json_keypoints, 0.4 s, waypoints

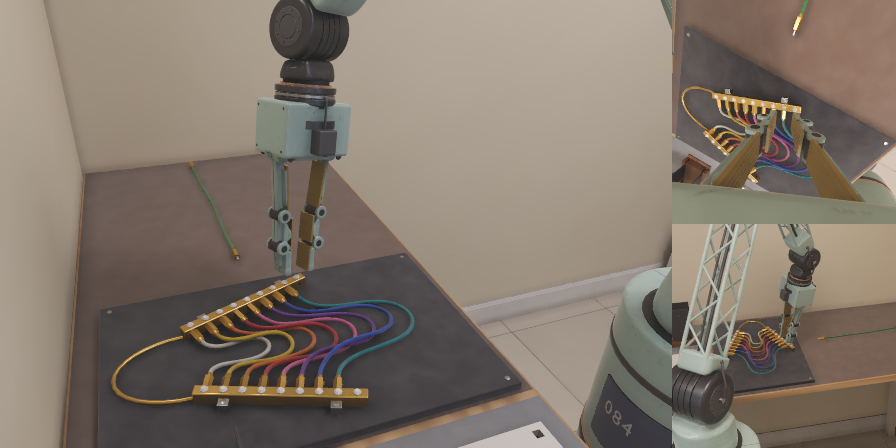R 555 -326 82, 14 19 -97, -93 -32 -19, 31. Base. Camera 751 384 547, -31 -82 -48, -94 34 2
{"arm": {"points": [538.2, -349.0, 198.9, 578.2, -318.0, 87.2, 531.1, -334.2, 77.3]}, "base": [0.0, 0.0, 0.000]}

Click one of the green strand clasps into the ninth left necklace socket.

{"arm": {"points": [615.8, -462.2, 214.0, 651.0, -465.7, 94.7, 585.0, -471.1, 93.7]}, "base": [-0.1, 0.0, 0.000]}
